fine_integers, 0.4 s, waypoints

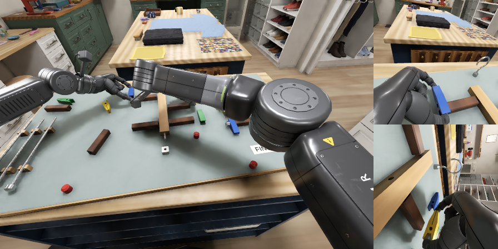R 626 74 54, 21 -66 -72, 96 30 0, 39, tips 15 10 124, 16 83 126, 6 45 63, -11 42 56, -22 42 51. L 634 318 50, 22 -67 -71, -95 -31 0, 39, tips 16 -10 124, 15 -83 125, 7 -45 63, -10 -43 56, -22 -42 51. Base. Camera 158 15 392, 69 11 -72, 14 -99 -2
62593,7384,5444,14574,19769,-5891,3946,1487,965,12440,1558,8297,12552,639,4526,6279,-1055,4230,5598,-2223,4203,5097,63364,31829,4989,20623,-15007,8520,3898,1584,-1002,12447,1523,-8332,12522,667,-4469,6276,-1000,-4298,5617,-2208,-4210,5090,0,0,0

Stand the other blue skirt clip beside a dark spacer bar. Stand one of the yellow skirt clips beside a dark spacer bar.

62598,7400,5422,14574,19771,-5894,2422,1787,2765,12240,1595,6533,12367,642,4455,6258,-1074,4248,5564,-2184,4207,5109,63311,31842,2955,20507,-15099,8467,2348,1699,-2807,12246,1672,-6438,12315,667,-4471,6267,-1011,-4320,5614,-2174,-4211,5079,4,2,0
